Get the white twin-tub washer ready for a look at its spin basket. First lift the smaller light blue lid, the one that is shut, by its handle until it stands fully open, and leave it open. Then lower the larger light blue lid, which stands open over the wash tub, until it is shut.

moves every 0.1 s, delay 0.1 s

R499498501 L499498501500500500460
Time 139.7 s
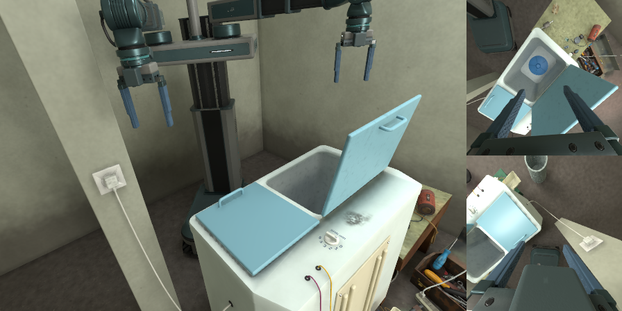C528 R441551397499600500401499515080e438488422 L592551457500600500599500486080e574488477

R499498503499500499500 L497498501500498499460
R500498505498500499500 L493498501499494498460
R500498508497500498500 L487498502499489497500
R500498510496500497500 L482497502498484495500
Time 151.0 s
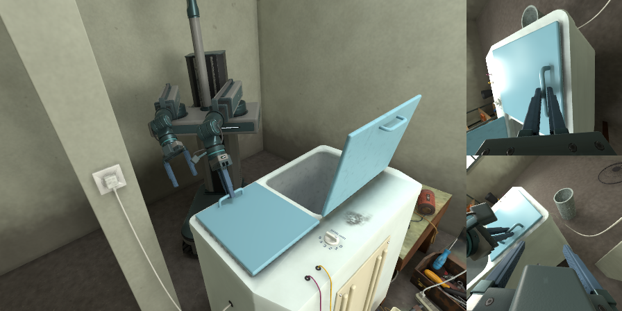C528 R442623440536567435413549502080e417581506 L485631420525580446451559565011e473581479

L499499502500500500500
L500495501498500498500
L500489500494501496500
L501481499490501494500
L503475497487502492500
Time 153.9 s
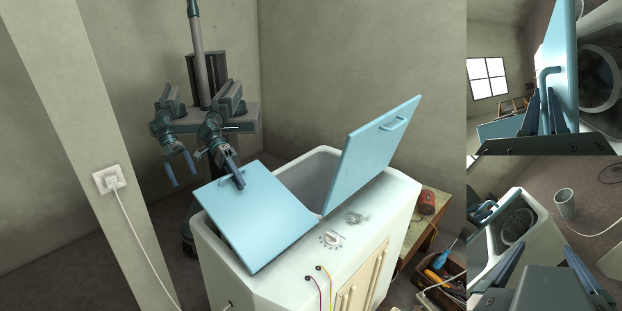C528 R442622440536567435413549502080e417580506 L495610405542548423471587539014e473580479

R500474501e499478501 L500474501e500478501
R500470501e499476503 L500470502e500476502
R499470501e499477503 L499470502e499477503
R499471501e499477502 L499472502e500477502
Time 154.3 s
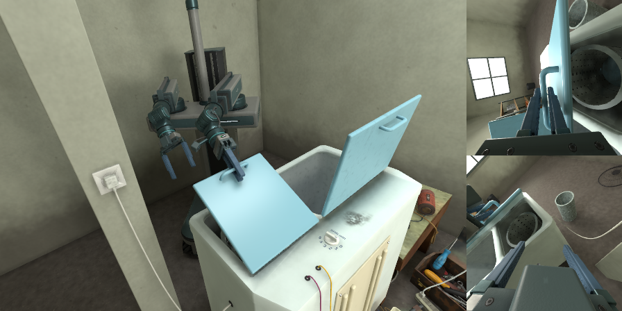C528 R442613440536566434413549501080e417572506 L495601405542547422471588538014e473572479

R500475501e500478500 L500476501e501478500
R500483501e502481498 L500483502e501481499
hold
hold
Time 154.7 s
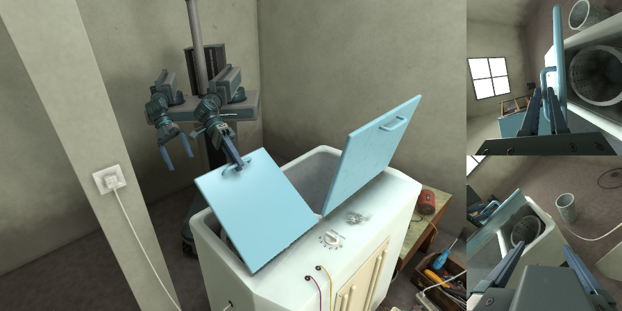C528 R442604440536567435413549502080e417562506 L495593405542548423471587539014e473562479

hold
hold
hold
R500498501 L503502496501501502500
L506507490503501504500
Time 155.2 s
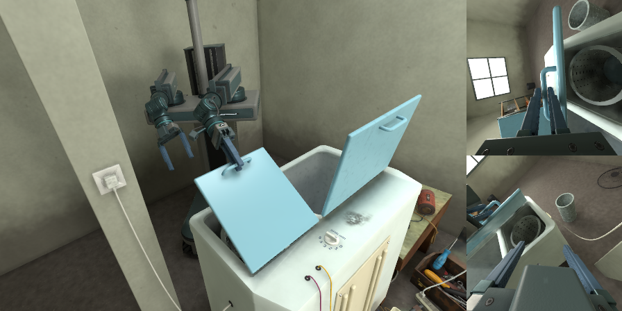C528 R442605440536567435413549502080e417563506 L495593405541549423471587539013e474563478

L510514485507501506500
L512519482509501507500
L511518485509501507500
L507513491507501506500
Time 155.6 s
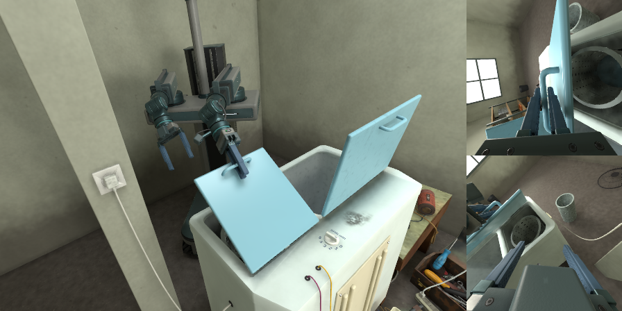C528 R442605440536567435413549502080e417563506 L499600399536559428464580548013e480563469

L503507498
L501501500
hold
hold
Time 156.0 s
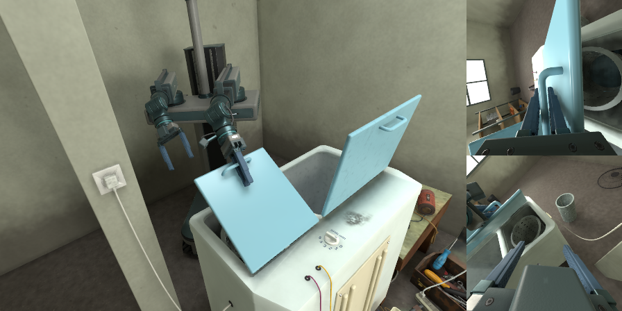C528 R442605440536567435413549502080e417563506 L500603397533564430461576552014e482563467

R500497501 L501497501
R500490501e500491500 L501491501e501491500
R500481501e500483500 L500482501e501483500
R500474502e500478502 L499474502e500478501
R500470502e499477503 L499469502e499477503
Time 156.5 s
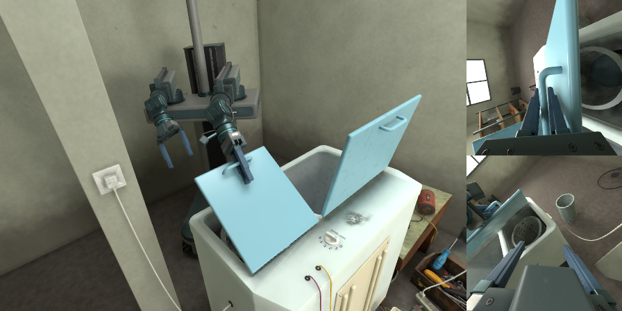C528 R442600440536567435413549502080e417557506 L501598397533564430461576552014e482557467

R500470501e499477503 L500470502e499477503
R500471501e499477501 L500471501e500477501
R500475501e500477499 L500475501e500477499
R500482501e501480498 L499482502e501480498
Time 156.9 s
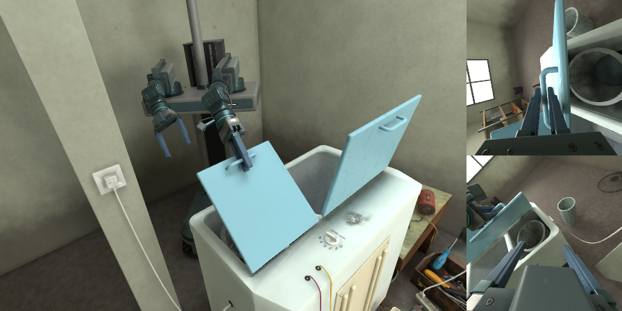C528 R442589440536566434413549501080e417546506 L501587397533563429462577551014e482546467

L499491502
hold
hold
hold
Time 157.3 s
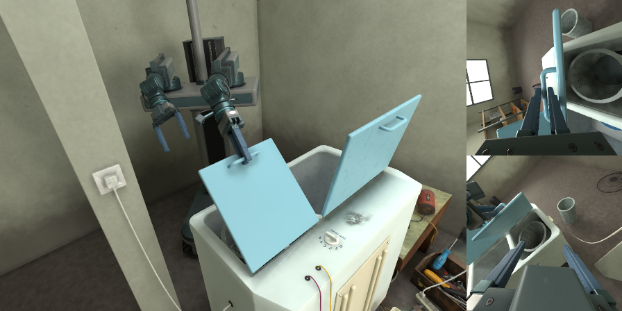C528 R442586440536567435413549502080e417544506 L501584397533564430461576552013e482544467

R499498501
L501499500500500501500
L502502497501502503500
L503506494503504506500
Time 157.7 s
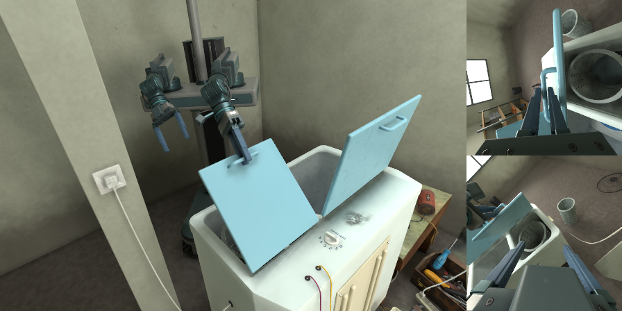C528 R442586440536567435413549502080e417544506 L501585397532564430461576552013e482544467

R501499501 L504510491504505509500
L505511489505506511500
L506511489505506512500
L506510492505506512500
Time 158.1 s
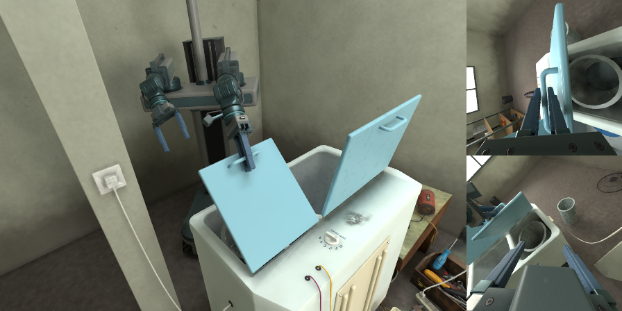C528 R442586440536567435413549502080e417544506 L502589393518572433455567559013e489544462

L505507494505504510500
L504504496503503507500
L502501499502502504500
hold
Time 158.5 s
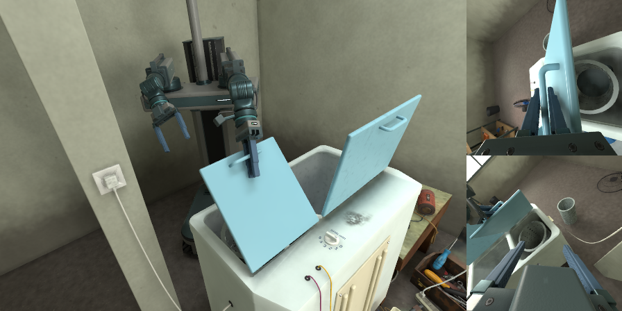C528 R442586440536567435413549502080e417544506 L504592391504577436451557566013e499544456

hold
hold
R500495501e500496500 L500495501e500496500
R500487501e500489500 L500487501e500489500
R499479501e500481500 L500479501e500481500
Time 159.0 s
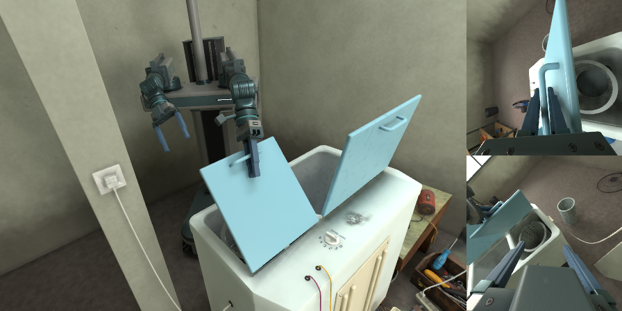C528 R442584440536567435413549502080e417542506 L505591390504577436451557566013e500542456

R499475502e500478501 L500475502e500478501
R500477502e500478500 L499476502e500478500
R500483501e500484500 L499482501e499484500
R500491501
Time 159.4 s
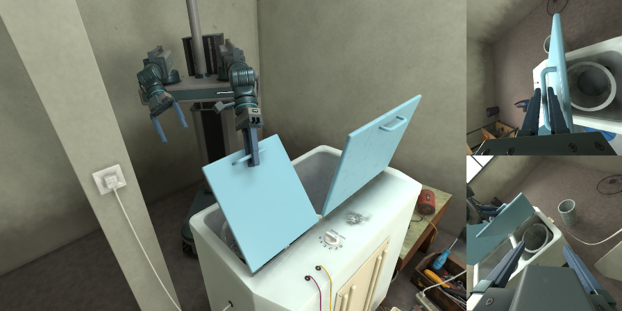C528 R442576440536567435413549502080e417533506 L504582391504577437451557566013e500533456

hold
L500499502
hold
hold
L500498501500501503496
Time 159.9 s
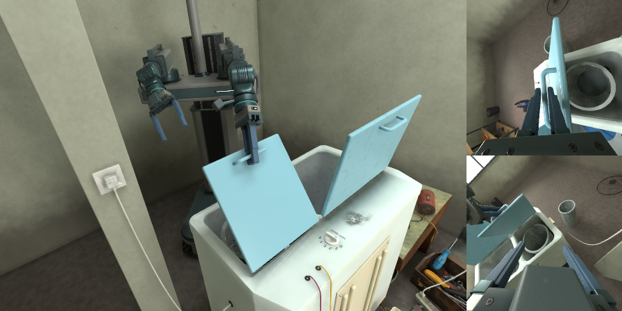C528 R442575440536567435413549502080e417533506 L504582391504577437451557566013e499533456

L499498501500503507500
L498498500500506512500
L498497498501507516500
L500495496502507518500
